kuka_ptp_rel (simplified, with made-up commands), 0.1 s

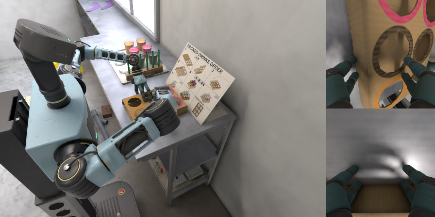R joints 106 -10 -124 75 -62 60 67, 439 89 905, 0 1 -100, -100 -9 0, 84, tips 18 -50 132, 19 50 131, -19 50 131, -19 -50 131. L joints 54 85 -65 110 -69 67 -68, 413 299 941, 5 -50 -87, 8 -86 50, 89, tips 19 52 131, 19 -53 131, -19 -54 131, -19 53 131. Torso joints 718. Base. Camera 177 -540 1698, 28 66 -70, 92 -38 1

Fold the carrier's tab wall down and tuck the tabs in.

L: PTP_REL {A1 0.02, A2 -0.01, A3 0.03, A4 0.06, A5 -0.02, A6 0.02, A7 0.08}
L: GRIP(74.2)
